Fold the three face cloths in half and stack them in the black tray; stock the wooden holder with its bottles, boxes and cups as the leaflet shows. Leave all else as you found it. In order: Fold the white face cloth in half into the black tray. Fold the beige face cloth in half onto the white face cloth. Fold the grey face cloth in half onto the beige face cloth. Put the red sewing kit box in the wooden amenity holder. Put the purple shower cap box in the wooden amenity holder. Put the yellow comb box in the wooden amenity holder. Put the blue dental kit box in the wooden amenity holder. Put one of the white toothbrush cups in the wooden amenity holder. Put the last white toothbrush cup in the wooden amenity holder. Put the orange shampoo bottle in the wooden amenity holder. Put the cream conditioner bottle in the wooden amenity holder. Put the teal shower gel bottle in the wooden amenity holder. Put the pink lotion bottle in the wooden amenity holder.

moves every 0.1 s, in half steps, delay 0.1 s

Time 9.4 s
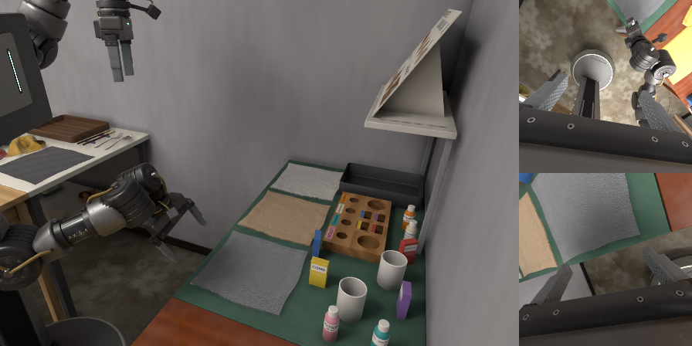C528 R456645426543589515450537421110e382616379 L422546451502600490521490403110e395454514

L526540460480456503500e558544511
L528544456477450506500e561554514
L531544453475446507500e563560515
L532546451473440510500e565568516
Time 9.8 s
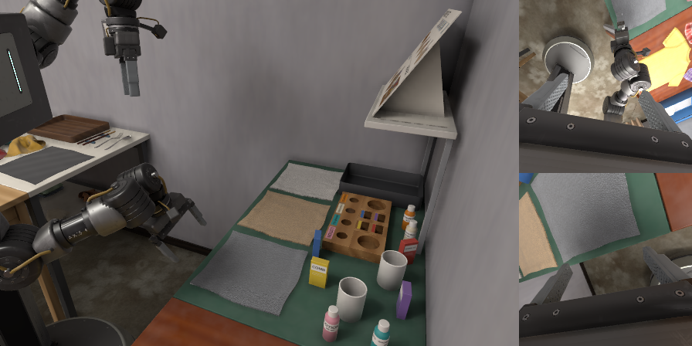C528 R456645426543589515450537422110e382616379 L429556441504597474558477422110e407465516

L532548451471436514500e565576516
L533550450469430517500e565584519
L534550451466424520500e562594519
L535552454464420526500e559602520
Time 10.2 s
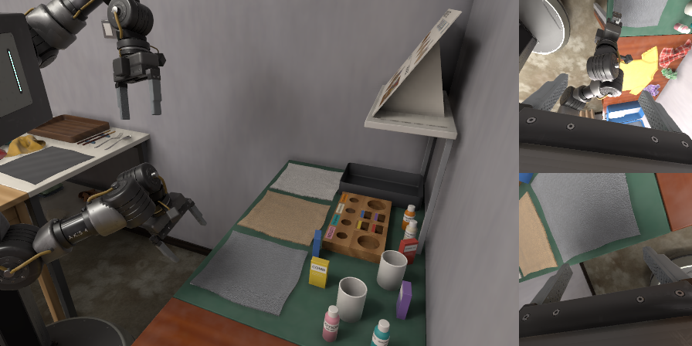C528 R456645426543589515450537422110e382616379 L435565432509591459587473459110e420482519

L537552458464418531500e554608521
L539554462460414536500e547614521
L539556469461410538500e538620522
L540558477460408543500e530624523
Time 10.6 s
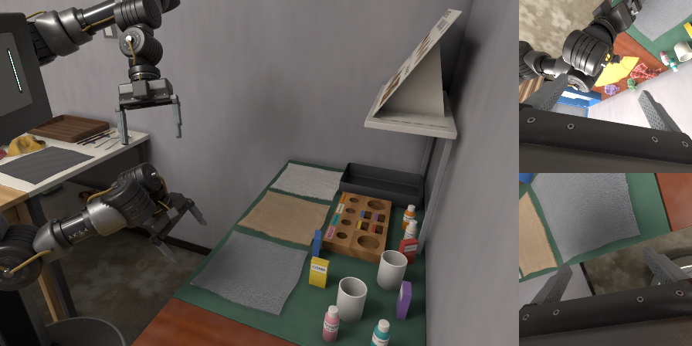C528 R457645426543589515450537422110e382616378 L443576424517581444597495523110e430505523

L541558487459406545500e521624522
L541562497458404546500e512630525
L540568506457404548500e503630524
L539574518456402549500e493628524
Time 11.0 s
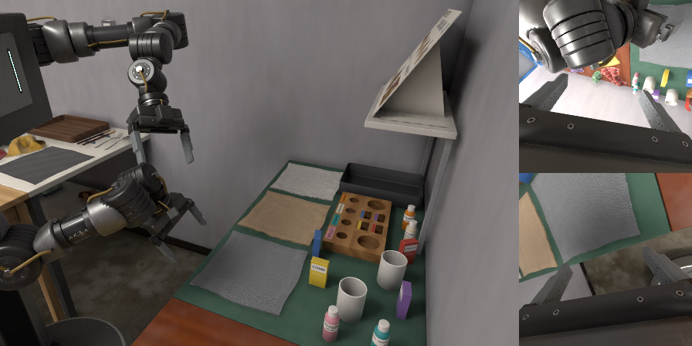C528 R456645426543589515450537422110e382616378 L451589423532572438557537573110e433530527

L535576527457402548500e485626521
L530578538458404546500e476620520
L522576545456408545500e466616525
L517572549455408544500e462608527
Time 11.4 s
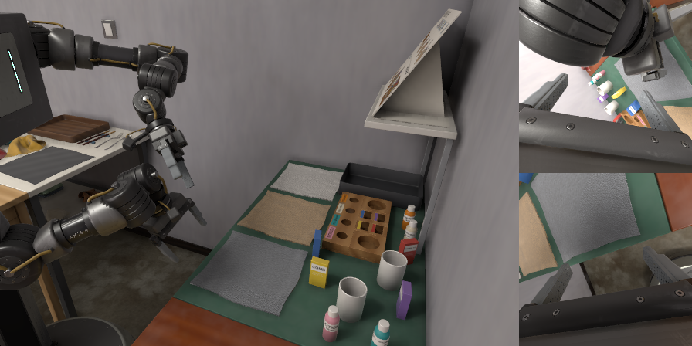C528 R456645426543589515450537422110e382616378 L458605430549567445486569571110e428555532

L514564554455410539500e458596522
L508560555456414535500e455586522
L502560560457418533500e451578522
L497560564459420530500e449574520
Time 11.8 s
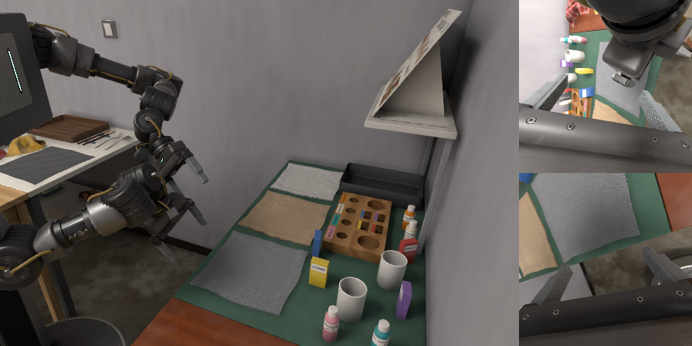C528 R456645426543589515450537422110e382616378 L459620443562567460432572514110e419573536

L495558567463422525500
L490554566466426520500
L487550564469432517500
L482548563472438515500e454544517
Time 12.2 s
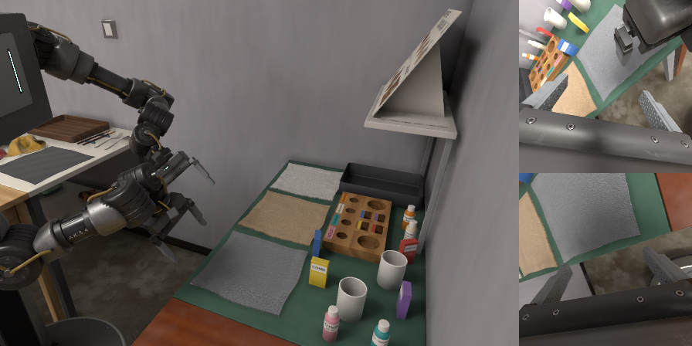C528 R456645426543589515450537422110e382616378 L458629455568569475427560467110e408586540

L482544561476442513500e458536515
L481538555479448509500e460532511
L480534549483454507500e463528511
L481530545485460507500e470526511
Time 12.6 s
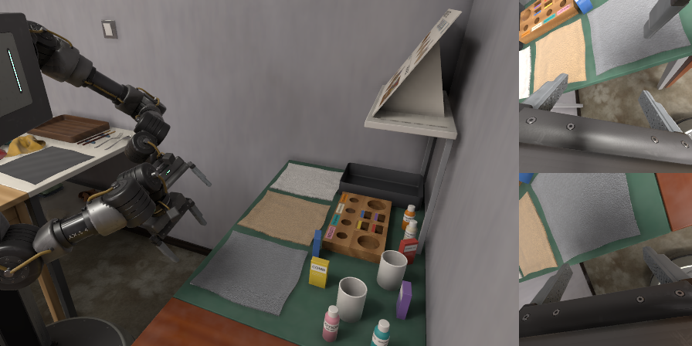C528 R456645426543589515450537422110e382616378 L454638466569572491442547433110e400593543

L484522537488468504500e474518506
L487518530490474503500e479514505
L491514520494482501500e483510503
L494510513497488500500e489506502
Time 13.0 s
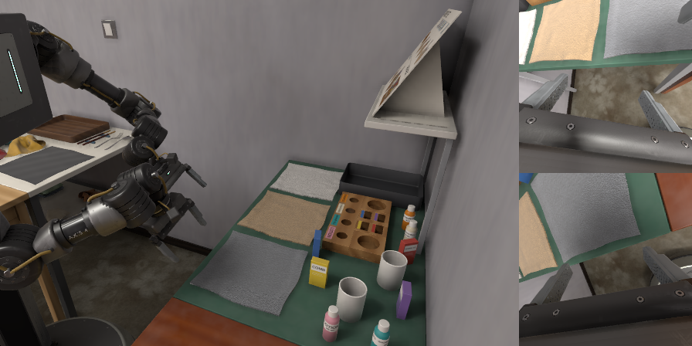C528 R456645426543589515450537422110e382616378 L451642473568573499456540420110e396596545

L497504505e494504501
Le498500499
hold
hold
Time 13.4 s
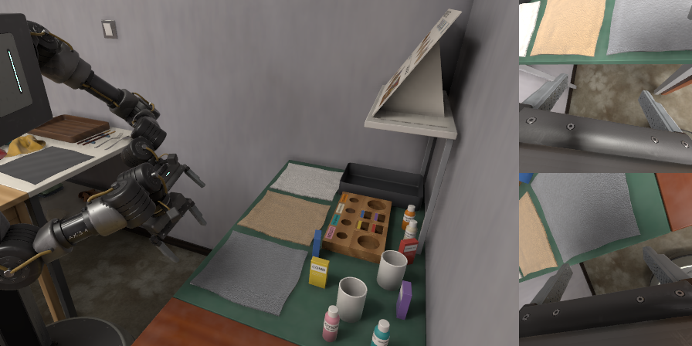C528 R456645426543589515450537422110e382616379 L451642474568573500457540419110e395596545

R500500500500500500489 L475502483498502506489e440560475
R500500500500500500478 L451502468495502514478e380612445
L435506464493502517500e353620417
R498498499500500500480 L435502464494502515471
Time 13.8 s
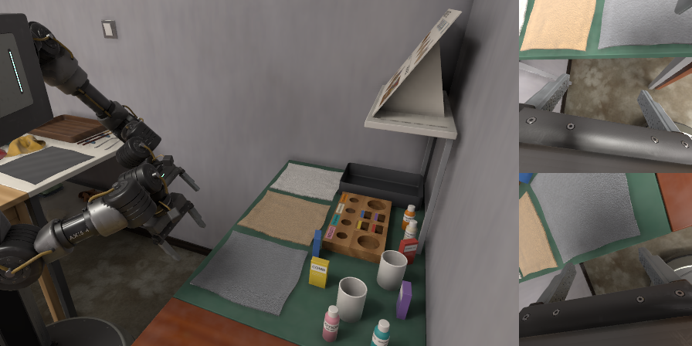C528 R456645426543589514450537422081e382616378 L441643468561579496453532418084e375613535

L435504464497502515500
R501500498500500500489 L438504464496502517488
L438504464494502515500
R499500502500500500489 L433504463494502515489
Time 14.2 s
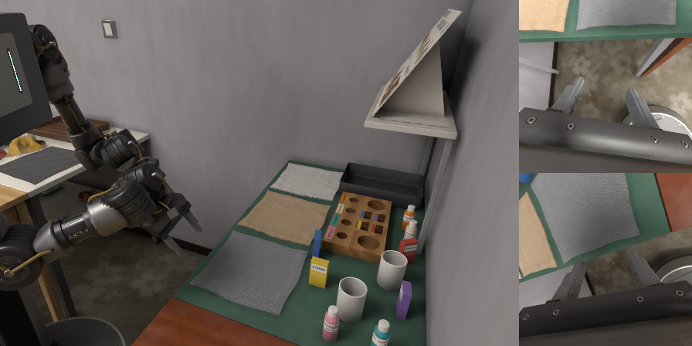C528 R457645426543589515450537422066e382616378 L430644461553585492448525418065e353625516

L436502462495502514500
R500500500 L439504465496500517500
L461502475496500512500
L484502489
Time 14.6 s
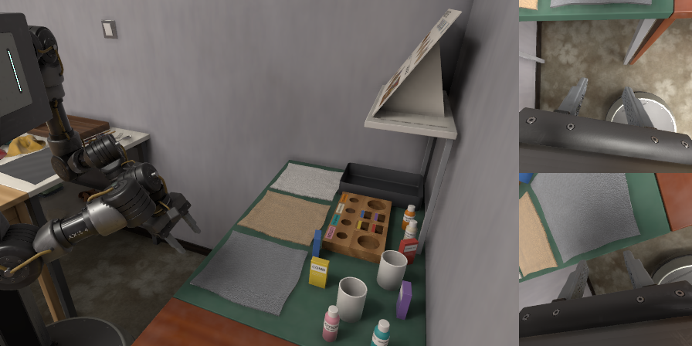C528 R456645426543589515450537422055e382616378 L418645454544589489445516418054e342627505

L498500499
hold
hold
B500500502
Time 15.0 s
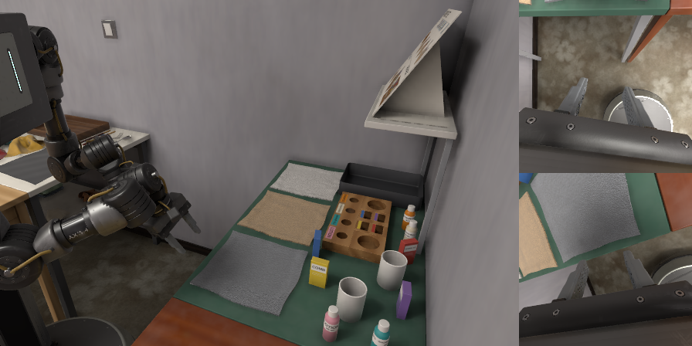C528 R456645426543589514450537421055e382616378 L418645454544589489445516418054e342627505

B500500508
B500500518
B500500529
R500500503 L499500502 B500500539
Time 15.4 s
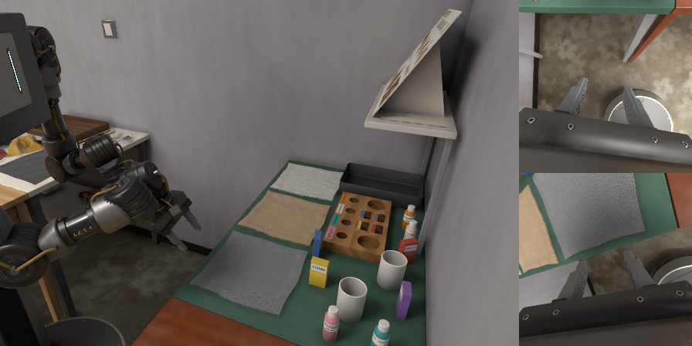C528 R457645432542589517454537419055e385616381 L417645458544589491449516415054e339627505

L499500502 B500500547
L499500502 B500500555
R499498502 L499500502 B500500563
B500500568
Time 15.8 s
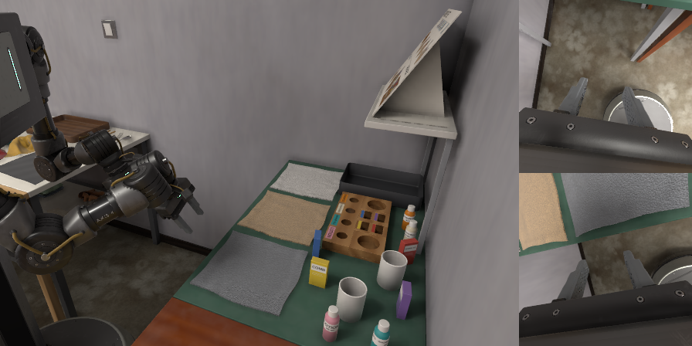C528 R455645454539589523468537413055e392616392 L412645473545589498464516408054e327627507

B500500574
R499500502 B500500577
B500500580
R500500500 B500500580
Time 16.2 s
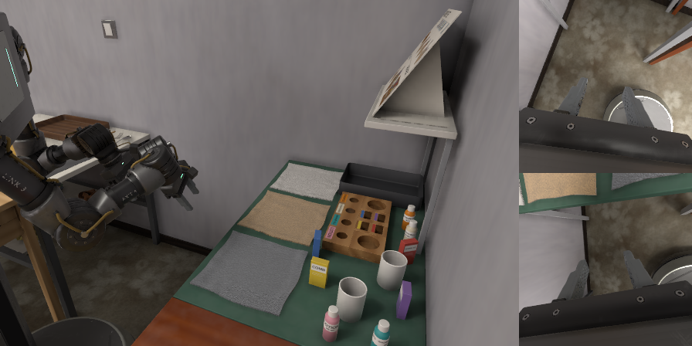C528 R447645485533589531489537408055e400616409 L400645493544589508486516402054e310627506

B500500580
B500500580
B500500577
B500500572
